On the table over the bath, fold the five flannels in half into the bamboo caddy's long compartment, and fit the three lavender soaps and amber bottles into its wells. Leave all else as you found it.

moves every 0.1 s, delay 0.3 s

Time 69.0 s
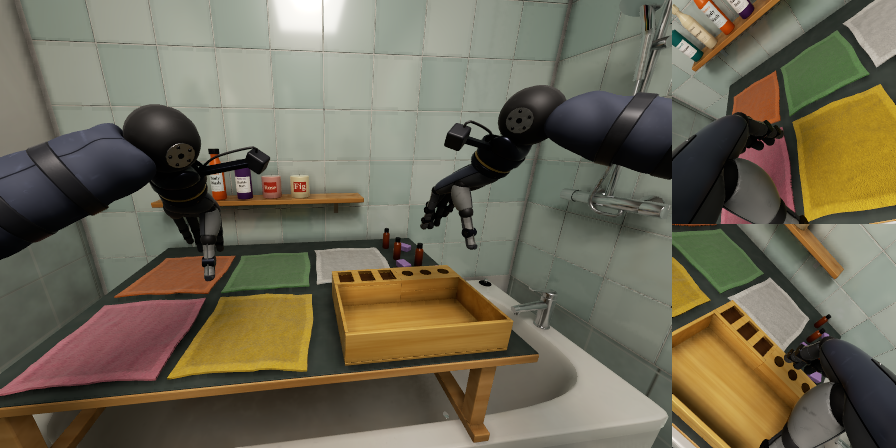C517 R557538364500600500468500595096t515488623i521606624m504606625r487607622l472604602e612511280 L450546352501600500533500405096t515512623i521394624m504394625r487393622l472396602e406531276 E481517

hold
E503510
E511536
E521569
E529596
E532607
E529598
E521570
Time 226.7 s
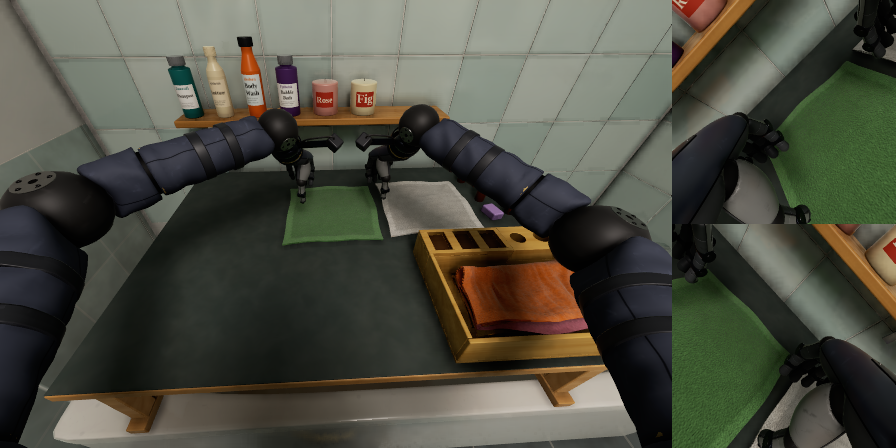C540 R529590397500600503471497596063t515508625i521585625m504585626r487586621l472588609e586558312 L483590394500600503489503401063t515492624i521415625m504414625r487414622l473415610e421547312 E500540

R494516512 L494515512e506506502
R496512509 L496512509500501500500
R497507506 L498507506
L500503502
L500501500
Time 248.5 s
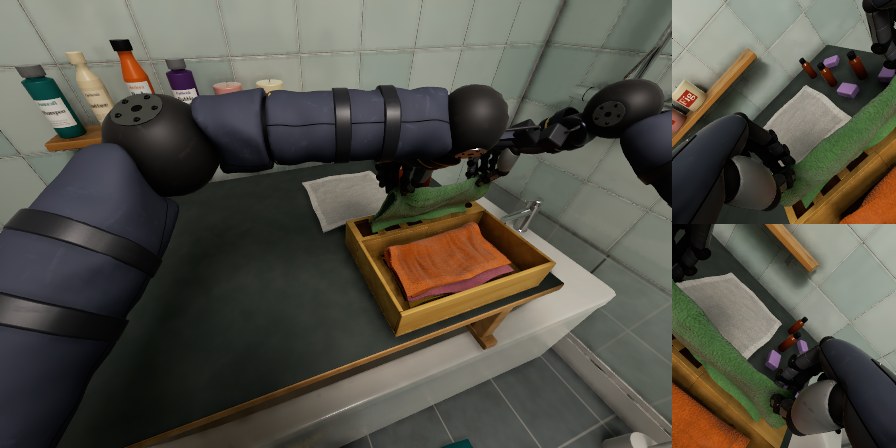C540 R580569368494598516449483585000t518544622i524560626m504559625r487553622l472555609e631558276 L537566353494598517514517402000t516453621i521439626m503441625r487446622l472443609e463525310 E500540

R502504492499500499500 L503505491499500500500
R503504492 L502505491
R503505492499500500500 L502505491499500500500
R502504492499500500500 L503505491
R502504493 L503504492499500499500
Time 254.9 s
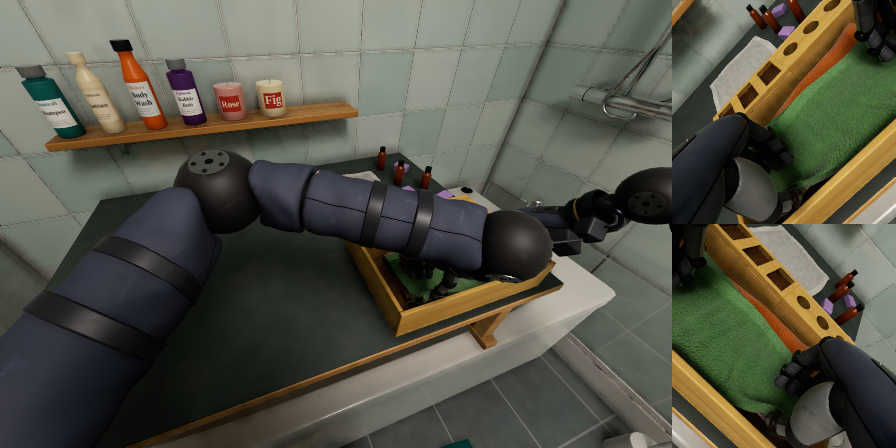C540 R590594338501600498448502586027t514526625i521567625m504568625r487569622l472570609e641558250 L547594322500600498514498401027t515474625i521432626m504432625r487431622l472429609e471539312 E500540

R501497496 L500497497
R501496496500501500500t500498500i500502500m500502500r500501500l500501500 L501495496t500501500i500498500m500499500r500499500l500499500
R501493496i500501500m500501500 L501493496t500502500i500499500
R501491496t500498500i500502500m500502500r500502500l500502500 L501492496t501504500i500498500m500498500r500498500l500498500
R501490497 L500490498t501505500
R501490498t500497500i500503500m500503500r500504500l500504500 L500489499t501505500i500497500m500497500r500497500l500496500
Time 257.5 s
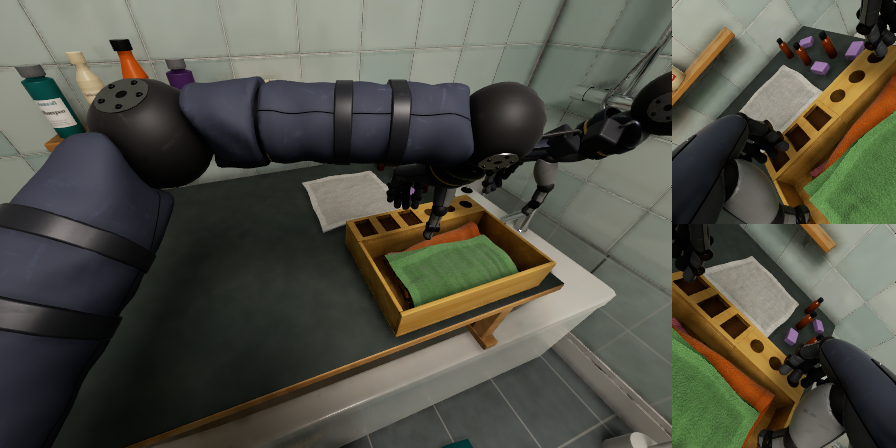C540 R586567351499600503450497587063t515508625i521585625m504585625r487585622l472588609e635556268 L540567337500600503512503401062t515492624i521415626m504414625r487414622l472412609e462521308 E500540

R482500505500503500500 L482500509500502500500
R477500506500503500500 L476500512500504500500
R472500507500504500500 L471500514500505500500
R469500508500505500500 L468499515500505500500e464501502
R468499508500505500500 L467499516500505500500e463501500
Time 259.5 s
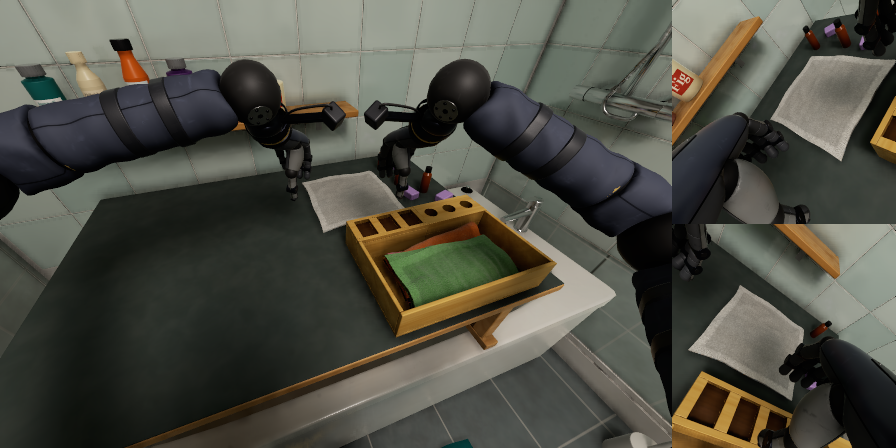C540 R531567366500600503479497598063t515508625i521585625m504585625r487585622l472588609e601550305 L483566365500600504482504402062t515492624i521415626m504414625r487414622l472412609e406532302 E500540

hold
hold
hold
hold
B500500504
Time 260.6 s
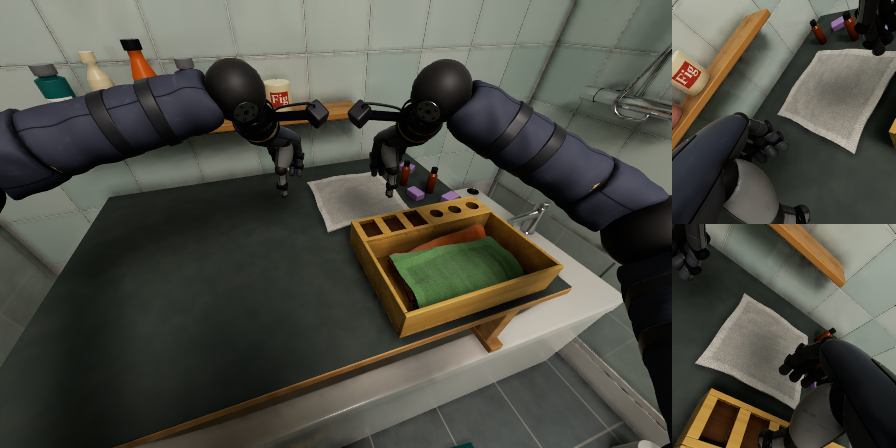C540 R528567366500600504480496598063t515508625i521585625m504585625r487585622l472588609e599550307 L480567366500600503481503402062t515492624i521415626m504414625r487414622l472412609e404532300 E500540

B500500555
L499500500 B500500561
R499499500 B500500566
B500500571
R499500499 L499499499 B500500574
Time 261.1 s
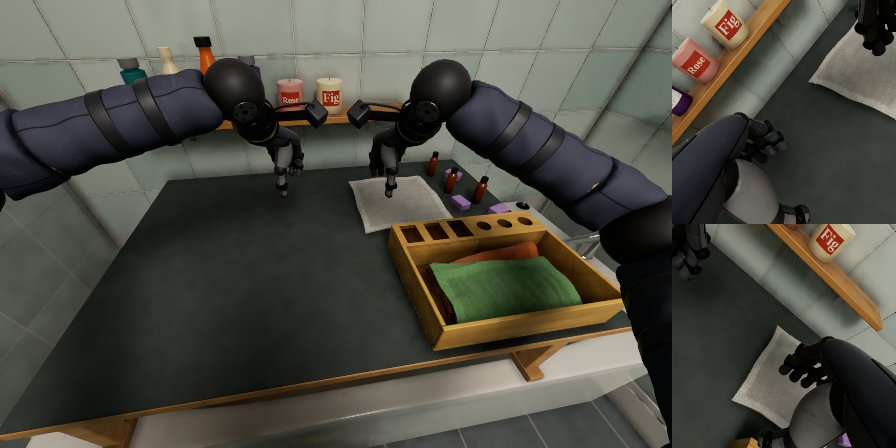C540 R528567366500600504480496598063t515508625i521585625m504585625r487585622l472588609e597550308 L480567366500600503481503402062t515492624i521415626m504414625r487414622l472412609e403532299 E500540

R499500499 B500500577
B500500579
B500500581
R500499500500499500500 B500500582
B500500583
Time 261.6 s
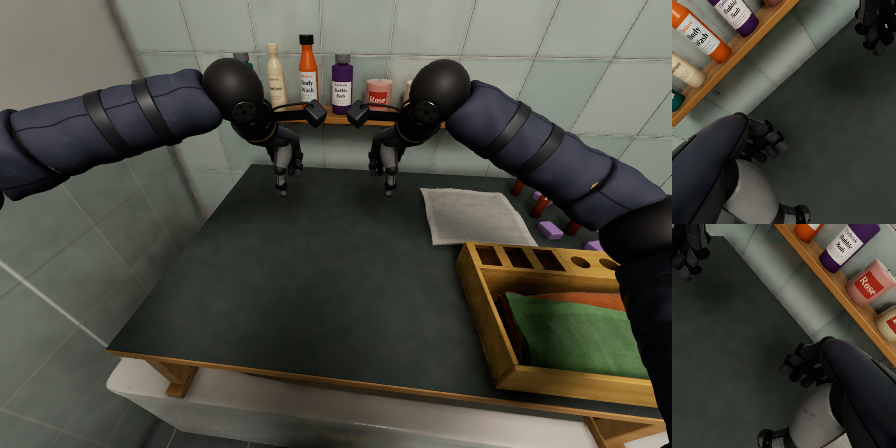C540 R528567366500600504480496598063t515508625i521585625m504585625r487585622l472588609e597550309 L480566366500600503481503402062t515492624i521415626m504414625r487414622l472412609e402532298 E500540

R500500499500500500500 B500500582
R500500499 B500500580
B500500577
B500500574
B500500570
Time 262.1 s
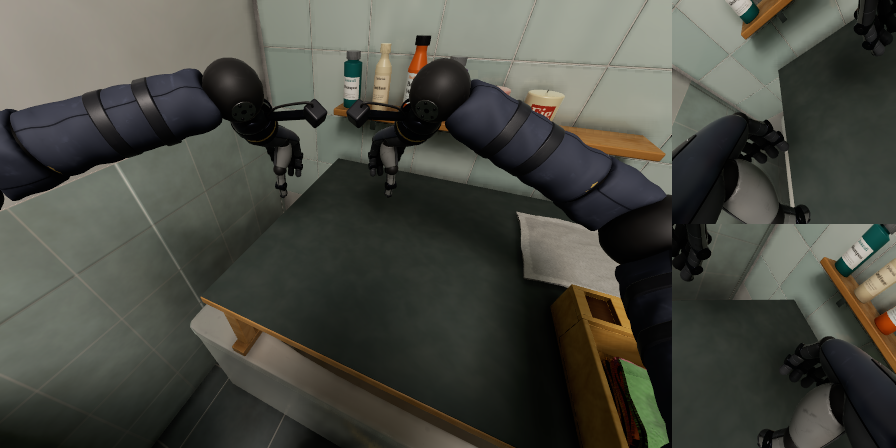C540 R528567366500600504479496598063t515508625i521585625m504585625r487585622l472588609e597550309 L480566366500600503481503402062t515492624i521415626m504414625r487414622l472412609e402532298 E500540

B500500566
B500500561
L501500500 B500500555
B500500548
R502500500 B500500541
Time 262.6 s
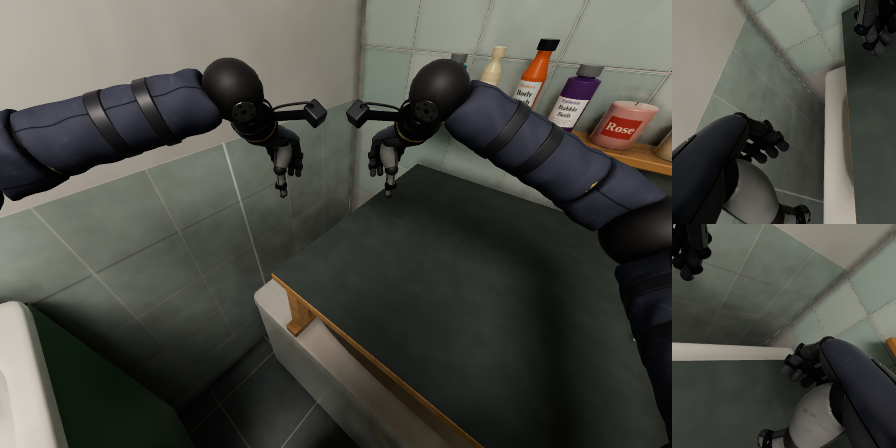C540 R528567366500600504479497598063t515508625i521585625m504585625r487585622l472588609e597550308 L480566366500600503481503402062t515492624i521415626m504414625r487414622l472412609e403532299 E500540

B500500534
B500500527
L501500500 B500500519
R501500499 B500500511
R502500499 L502500500 B499500504
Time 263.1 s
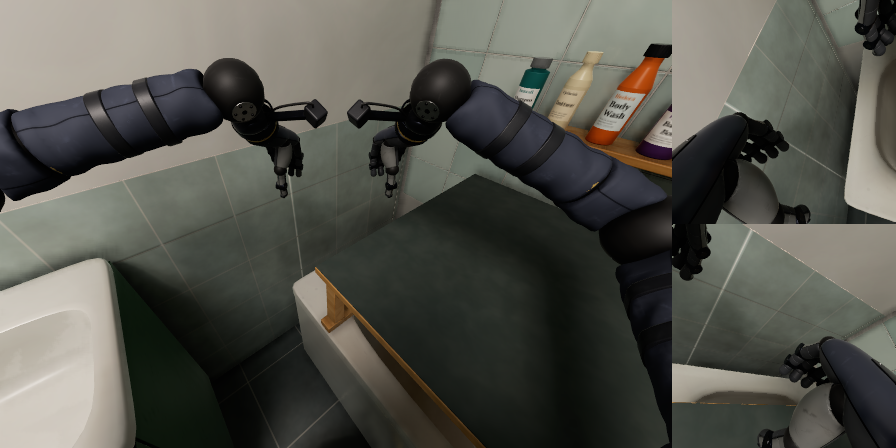C540 R528567367500600504479496598063t515508625i521585625m504585625r487585622l472588609e599550307 L480567366500600503481503402062t515492624i521415626m504414625r487414622l472412609e404532301 E500540

B493500500
B483500499
B472500500
B462500500
B453500500
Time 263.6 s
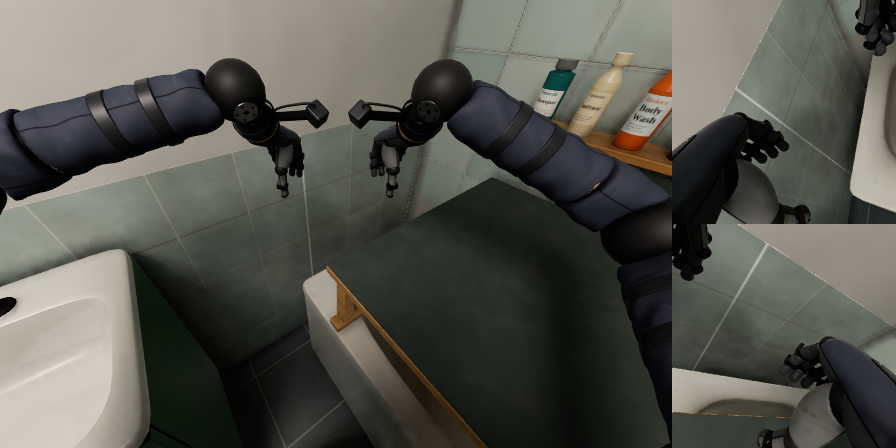C540 R528567366500600503479497598063t515508625i521585625m504585625r487585622l472588609e600550304 L480567366500600503481503402062t515492624i521415626m504414625r487414622l472412609e405532299 E500540

B446500500
R500499499 B441500501
B437500501
B434500501
L500499499 B433500501
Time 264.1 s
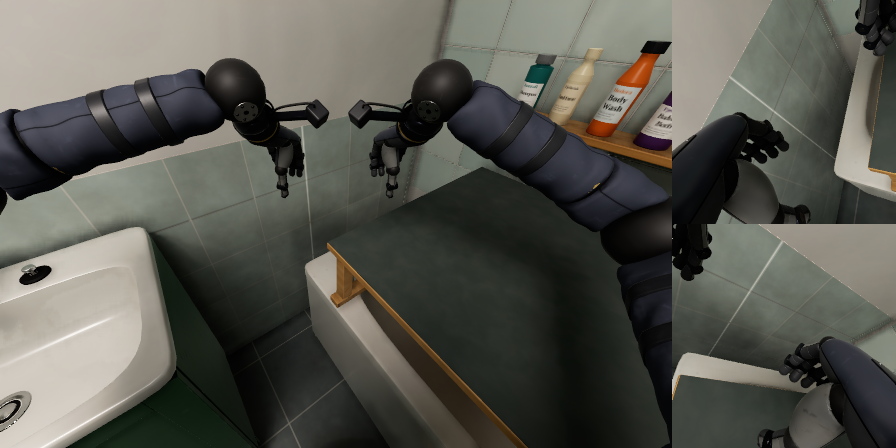C540 R528567366500600504479497598063t515508625i521585625m504585625r487585622l472588609e600550302 L480567366500600503481503402062t515492624i521415626m504414625r487414622l472412609e405532298 E500540

B435500501
B439500501
B444500501
B450500501
B458500500
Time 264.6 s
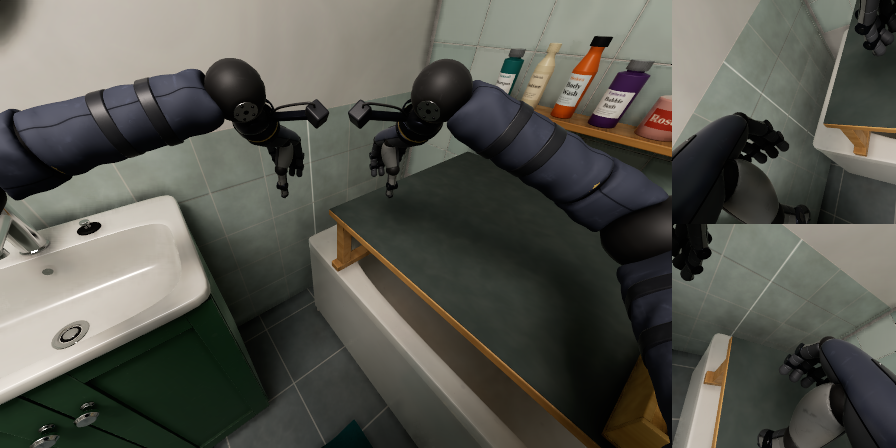C540 R528567366500600504479496598063t515508625i521585625m504585625r487585622l472588609e600550303 L480566366500600504481504402062t515492624i521415626m504414625r487414622l472412609e405532299 E500540

B467500500
B477500500
B488500500
B497500498
B501500494
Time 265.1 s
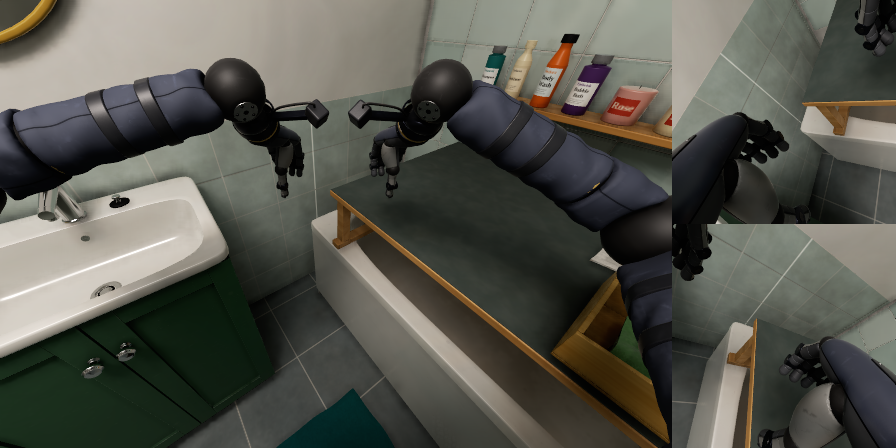C540 R528567367500600504479496598063t515508625i521585625m504585625r487585622l472588609e600551306 L480566366500600504481504402062t515492624i521415626m504414625r487414622l472412609e405532301 E500540

B501500486
B500500478
R502499498500501500500 B500500471
L502499499 B500500465
B500500458
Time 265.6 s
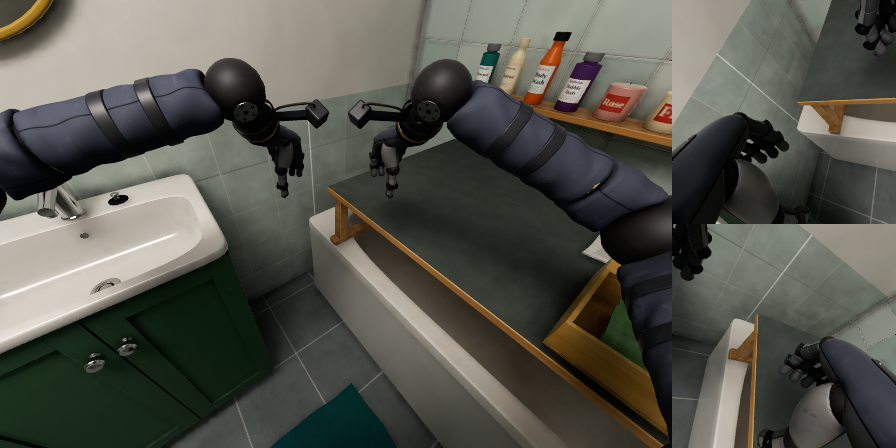C540 R528567366500600504479497598063t515508625i521585625m504585625r487585622l472588609e600550306 L480567366500600503481503402062t515492624i521415626m504414625r487414622l472412609e406532301 E500540

L501500501 B500500452
B500500446
R501499499 B500500441
B500500436
B500500432
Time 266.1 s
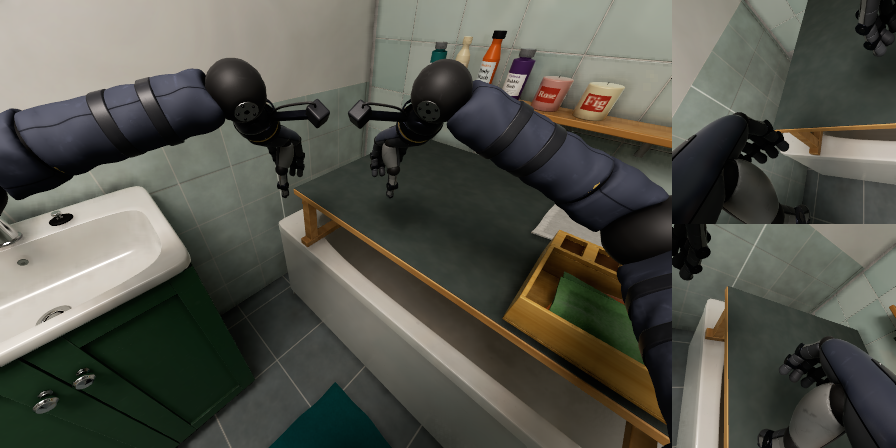C540 R529567366500600504480497598063t515508625i521585625m504585625r487585622l472588609e602550304 L481566366500600503481503402062t515492624i521415626m504414625r487414622l472412609e408532304 E500540

L501500500 B500500428
R501500500 B500500425
B500500422
B500500420
B500500418
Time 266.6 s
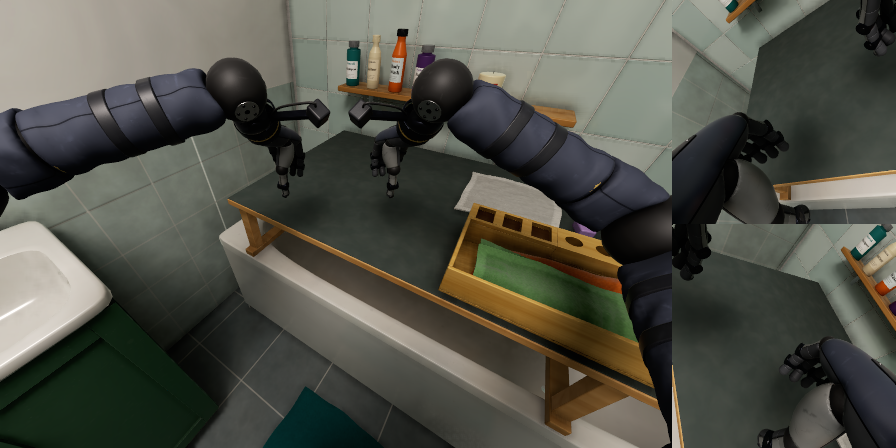C540 R529567366500600504480497598063t515508625i521585625m504585625r487585622l472588609e603550303 L481567366500600503481503402062t515492624i521415626m504414625r487414622l472412609e409532305 E500540

B500500417
L500500499501501500500 B500500417
B500500418
L500499499500500500500 B500500418
B500500420
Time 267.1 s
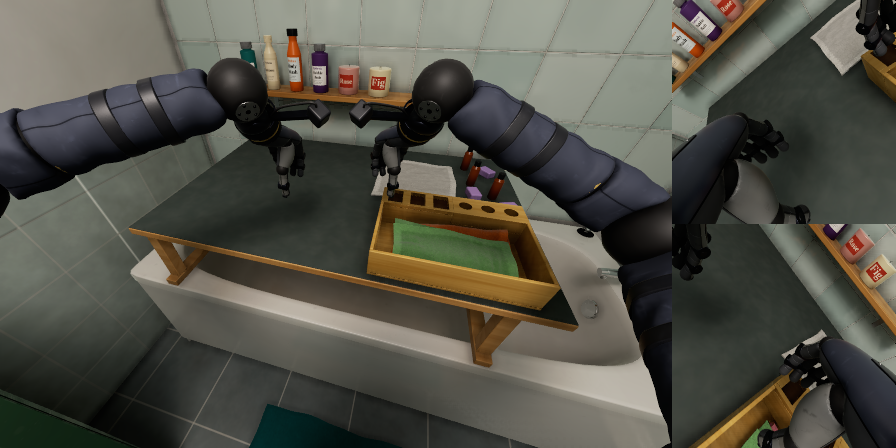C540 R529567366500600503480497598063t515508625i521585625m504585625r487585622l472588609e603550303 L481567366500600504481503402062t515492624i521415626m504414625r487414622l472412609e408532305 E500540

B500500422
B500500425
B500500429
B500500433
L499500500 B500500438
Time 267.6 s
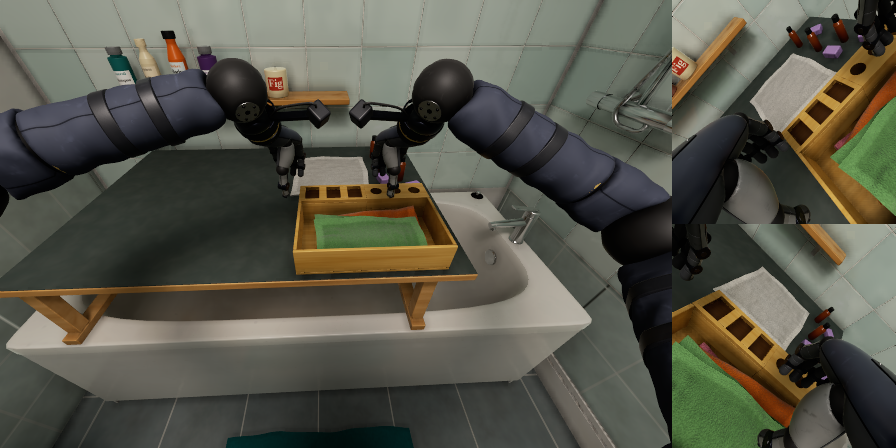C540 R529567366500600503480497598063t515508625i521585625m504585625r487585622l472588609e603550303 L481566366500600504480504402062t515492624i521415626m504414625r487414622l472412609e408532305 E500540

B500500443
B500500448
B500500454
R499499499 L499500499 B500500460
B500500467
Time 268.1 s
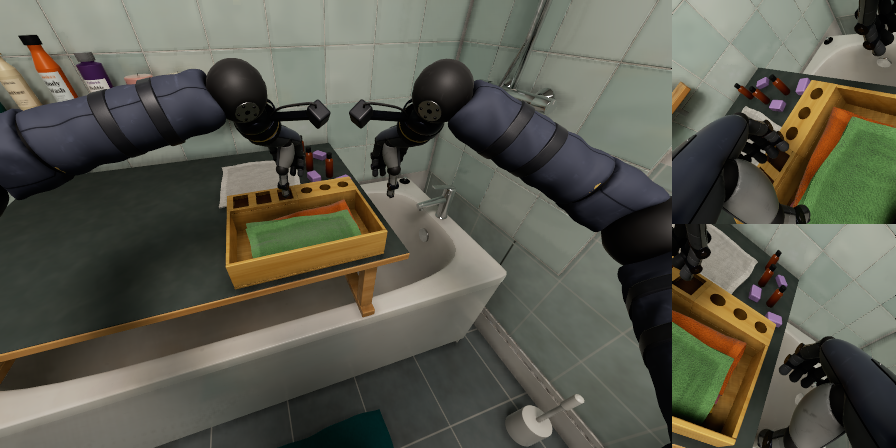C540 R529567366500600504480497598063t515508625i521585625m504585625r487585622l472588609e602550304 L481567366500600504480504402062t515492624i521415626m504414625r487414622l472412609e407532304 E500540

R498500500 B500500473
L499500500 B500500481
B500500488
R499500500 L498500500
hold
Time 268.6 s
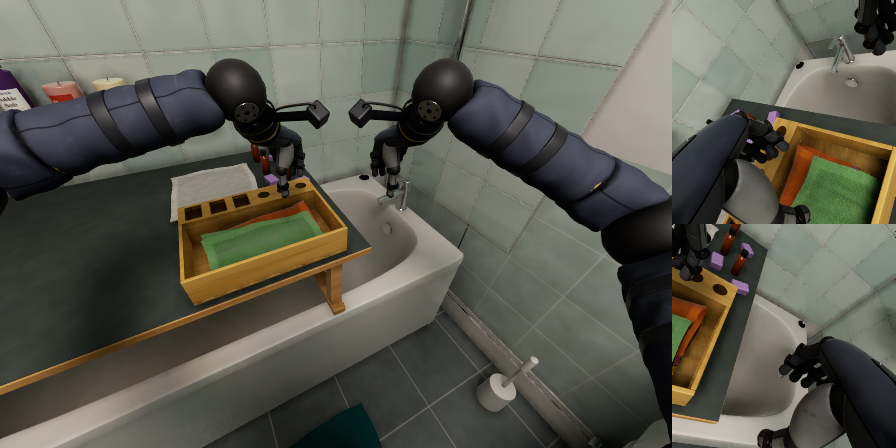C540 R528567366500600504480497598063t515508625i521585625m504585625r487585622l472588609e600550306 L481567366500600504480504402062t515492624i521415626m504414625r487414622l472412609e406532302 E500540

hold
hold
hold
hold
B504500506
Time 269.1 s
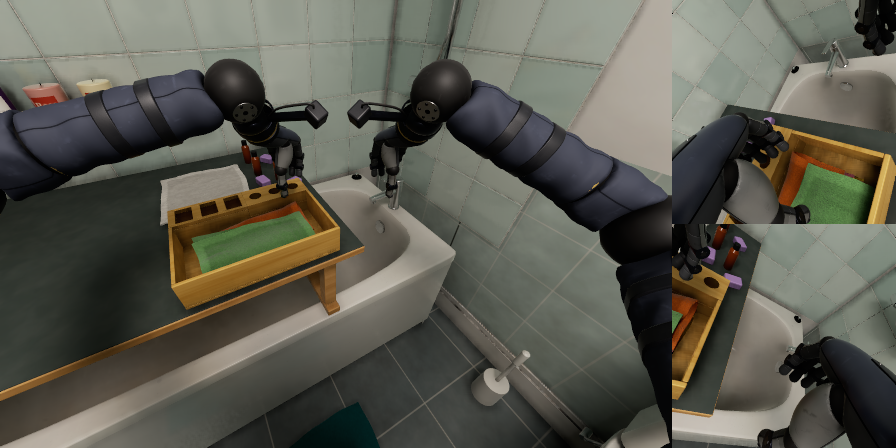C540 R528567366500600504480497598063t515508625i521585625m504585625r487585622l472588609e600550306 L480567366500600504480504402062t515492624i521415626m504414625r487414622l472412609e405532302 E500540

B513500519
L499501501 B523501534
R497502504 L497502503 B531501547
R496502503 B538502557
B544503565
L499500500 B548503570
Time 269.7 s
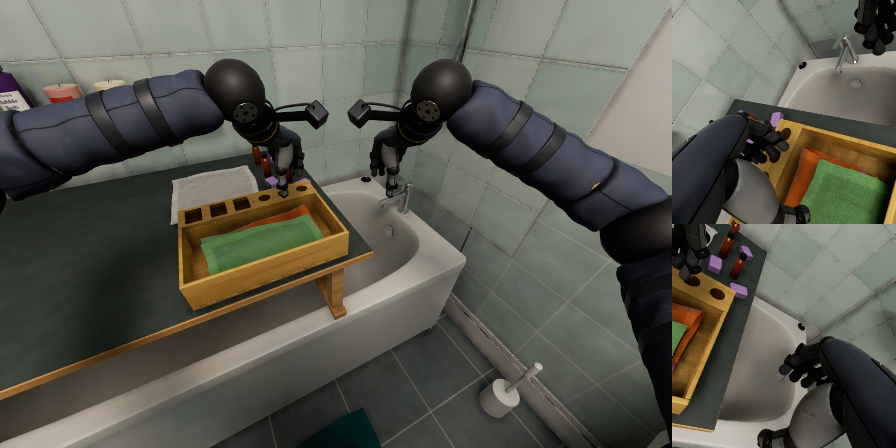C540 R528567367500600504480496598063t515508625i521585625m504585625r487585622l472588609e597550311 L480566366499600504480504402062t515492624i521415626m504414625r487414622l472412609e403533302 E500540

B549503570
B547503570
B544503566
B540502559
B533502548
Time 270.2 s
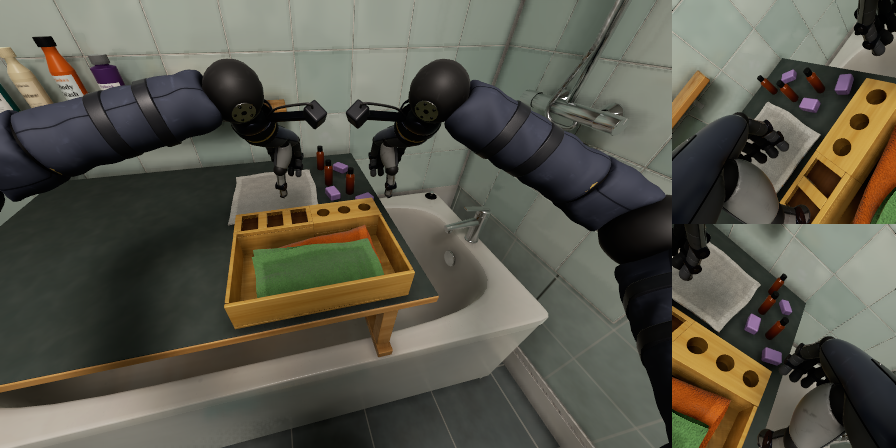C540 R528567366500600503480497598063t515508625i521585625m504585625r487585622l472588609e597550311 L480567366500600504480504402062t515492624i521415626m504414625r487414622l472412609e402532301 E500540

B525501537
B516501523
R502498497 L502498498 B507501509
R503498497 L503498498
hold
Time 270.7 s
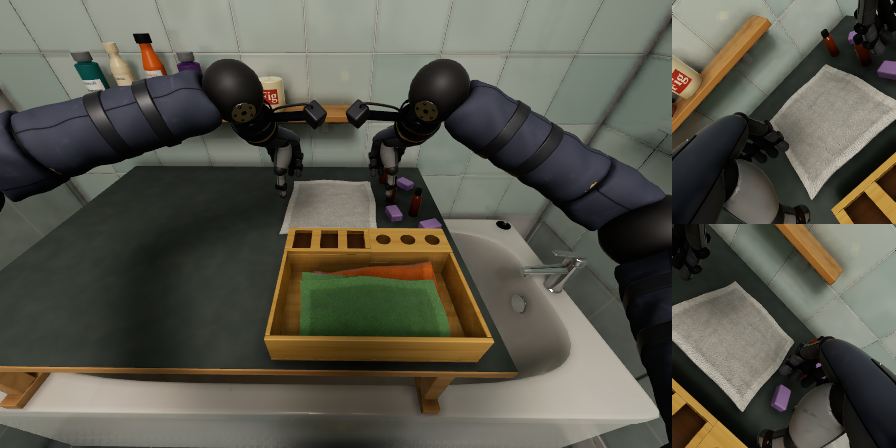C540 R528567366501600503480497598063t515508625i521586625m504585625r487585622l472588609e599550307 L480567366500600504480503402062t515492624i521415626m504414625r487414622l472412609e405532301 E500540

hold
R499501501
hold
hold
hold
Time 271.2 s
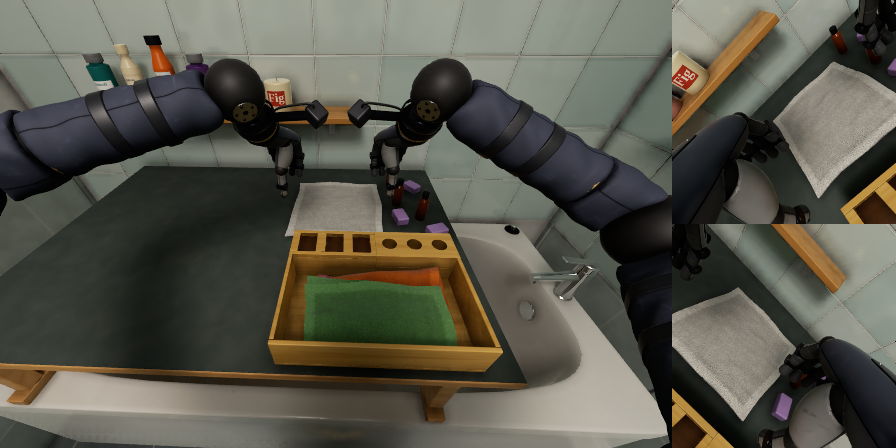C540 R528567366500600504480497598063t515508625i521586625m504585625r487585622l472588609e600550306 L480567366500600504480504402062t515492624i521415626m504414625r487414622l472412609e405532302 E500540

R500502506 L500502506 B500500500
R499505513 L500505513
R499509520 L500509521
R500511526 L501512527500501500500
R500513530500501500500 L501514532
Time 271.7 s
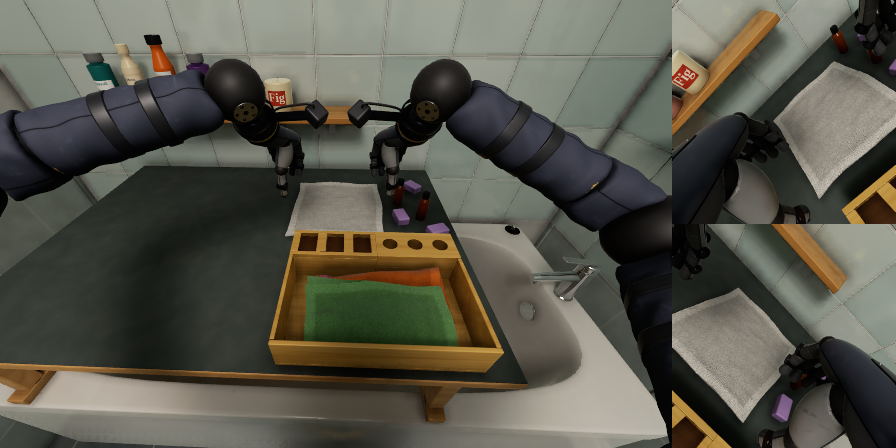C540 R528568368500600504480497598063t515508625i521586625m504585625r487585622l472588609e599551307 L480567368500600504480504402062t515492624i521415626m504414625r487414622l472412609e406533303 E500540

R500516532 L500516534
R499517531 L501517532500501500500
R499517528501501500500 L501518530e518508510
R500518525 L501518527
R500518522500501500500 L501518524500501500500
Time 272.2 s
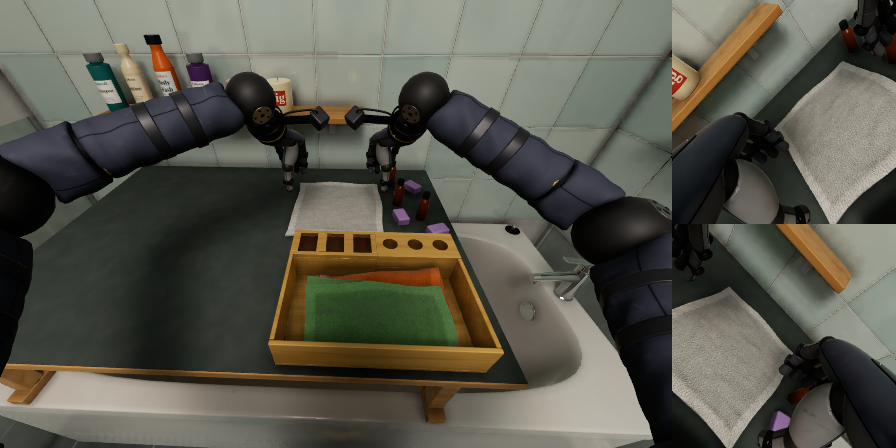C540 R528575383500600503481497598063t515508625i521586625m504585625r487585622l472588609e591554310 L481575384500600503479503402062t515492624i521415626m504414625r487414622l472412609e415539308 E500540

R500518519 L501519521
R499519516501501500500 L501520518
R499522513501501500500 L501521515501501500500
R500523512500502501500e493506502 L500522514501502500500
R500523511 L501524513
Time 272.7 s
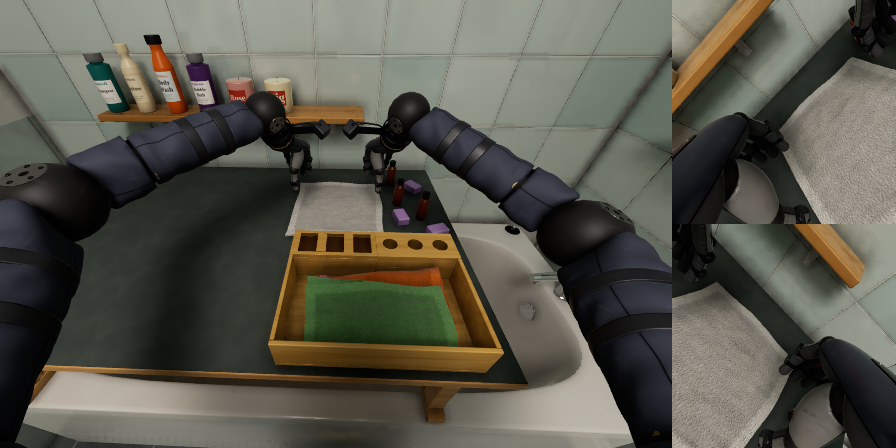C540 R528585396501600502482498598063t515508625i521586625m504585625r487585622l472588609e584558313 L481585398500600502477502403062t515492624i521415626m504414625r487414622l472412609e424545312 E500540

R500522509500501500500 L501523511500501500500
R500521506 L501521507
R500518503501501500500 L500517504
R500515501 L500515502e503505501
R500513500 L500513500e500503501
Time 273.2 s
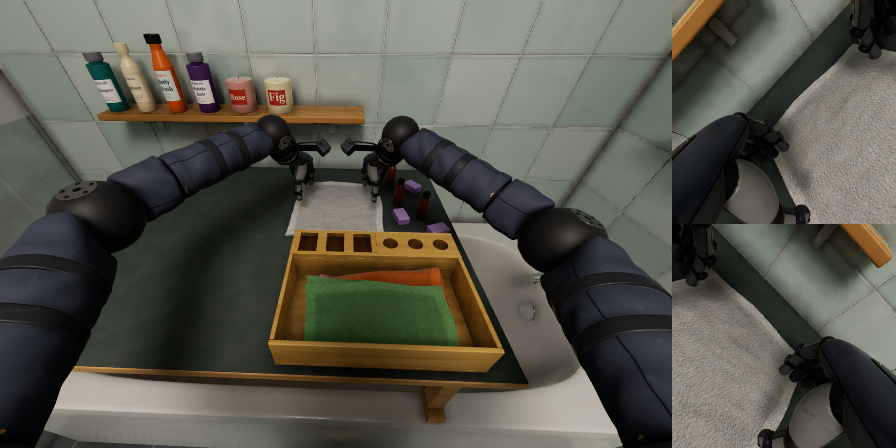C540 R528597402500600502485498599063t515508625i521586625m504585625r487585622l472588609e580562313 L482597405500600502475502403062t515492624i521415626m504414625r487414622l472412609e429552314 E500540

R501511500 L500512499
R500511499 L500510500
R500508500 L500508500
R500506500 L500506500
R500503500 L500504500
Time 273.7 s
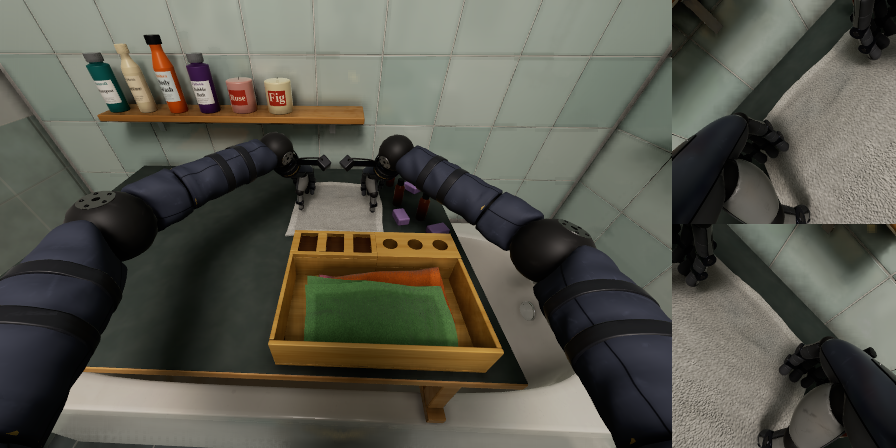C540 R528605403500600503486497599063t515508625i521586625m504585625r487585622l472588609e580566313 L482605406500600503475503403062t515492624i521415626m504414625r487414622l472412609e430555315 E500540

R500502500 L500502500
hold
hold
hold
hold
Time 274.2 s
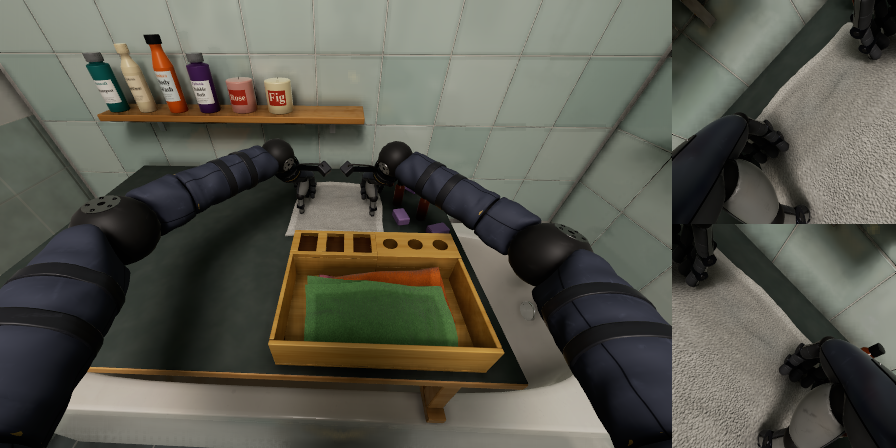C540 R528608403500600503486497599063t515508625i521586625m504585625r487585622l472588609e580567313 L482608406500600503475503403062t515492624i521415626m504414625r487414622l472412609e430556315 E500540

R500502500 L500502500
R500504500 L500503500
R500504500 L500503500
R500504500 L500503500
R500504499 L500504500
R500505500 L500504500
Rt501500500
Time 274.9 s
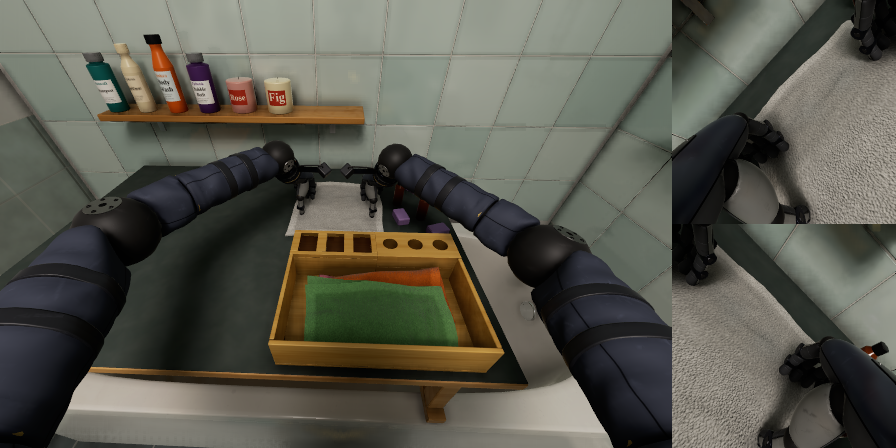C540 R528609403500600503486497599063t515508625i521586625m504585625r487585622l472588609e580568313 L482609406500600503475503403063t515492624i521415626m504414625r487414622l472412609e430557315 E500540

L500504500
R500505500 L500505500
Li500500499
hold
Rt502500500 Lm501501500
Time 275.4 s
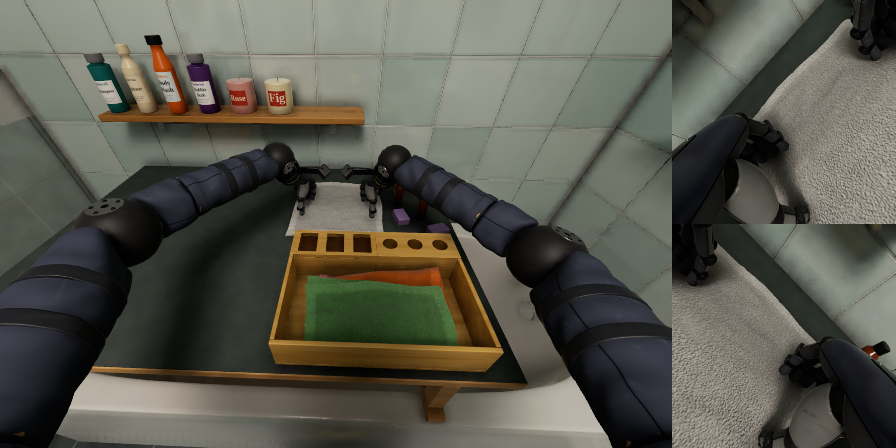C540 R527610403500600503485497599063t514508624i521586625m504586625r487585622l472588609e580568313 L482610406500600503475503403063t515492624i521414625m504414625r487414622l472412609e430557315 E500540

R500506501
Rt501503500i500498500m500499500r500495500l501494500 L500505501t501497500i500503500r500507500l500507500
Rt501508500i500496500m500498500 Lt501492500i500505501m500502500
Rt501513500i500494500m500497500r500495500 Lt501491500i500506501
Ri500495500m500496500l500499500 L500506501i500504500m500502500
Rt502516499i500494500m500495500r500498500l499498500 Lt501487499i500505499m500504499
R501506502i500495500r500498500 Lt501485499i500506499m500505499r500501500l500501500
Rt502517498i500494499m500495499r500497500l500497500 Lt502479498i500508500m500506500r500502500l500502500
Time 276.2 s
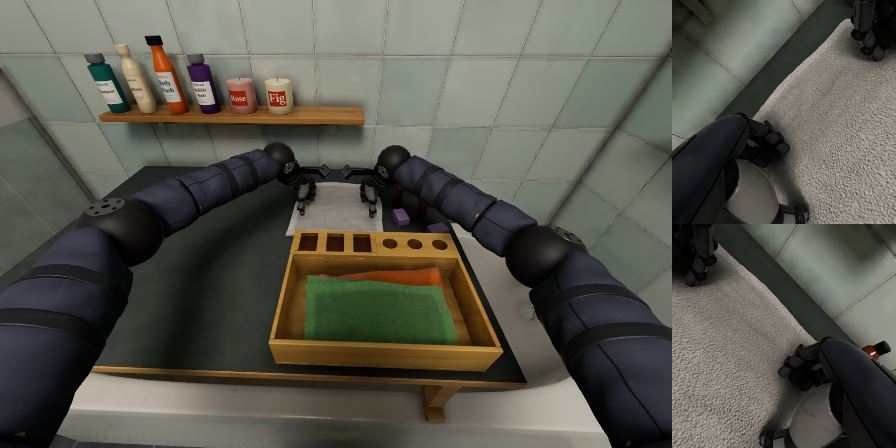C540 R527610403500600503485497599057t513510624i521581625m504583625r487580622l473582609e580568314 L482610406500600503475503403058t514490624i521419626m504415625r487421622l472419609e430558316 E500540

Rt502513498r500495500l500496500 Lt502481498i500507500m500505500r500503500l500503500
Rt502511499m500496500r500495499l500495500 Lt502482498i500507500m500505500r500504500l500504500
Rt501507500i500499500 Lt501490498m500506499r500506500l500506500
Rr500498500l500498500 Lt501495499i500504499l500504500
Rm500498500r500498500l500498500 Lt500502501i500500499m500502500r500500499l501500500
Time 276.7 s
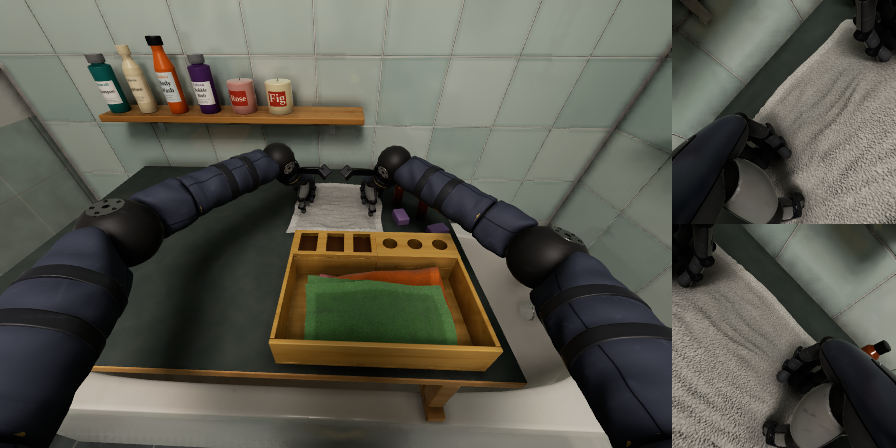C540 R527610403500600503485497599044t514518624i521574624m504578625r487574622l472576609e580568314 L482610406500600503475503403037t515476623i521427625m504421625r487424622l472422609e430558316 E500540

Rt501506500 Lt500508502i500497500m500500501r500496500l500496500
Rt501505500r500498500 L499506500t500510502i500496501m500499501l500495500
Rt501504500l500499500 Lt500512502i500496501l500497500
Rt501503500i500501501 Lt500514502i500496501
Lt500515501
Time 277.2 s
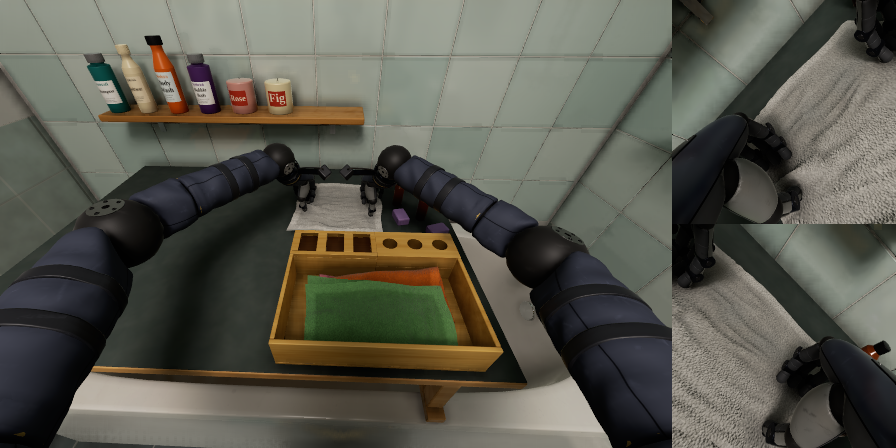C540 R527610403500600503485497599043t514517624i521574625m504577625r487571621l472573609e580568313 L482610406500600503475503403033t515473623i521426625m504424625r487424622l472422609e430558315 E500540

Lt500516501
Rl500499500 L499507500t500516501i500497500m500498501
Lt500515501
Rt501506500i500499500m500498500 Lt500513501i500499500m500501501r500501500l500502500
L499507500t500513501
Rt501511498i500497499m500497499r500499500 Lt500501501i500502500m500501500r500506500l500506500
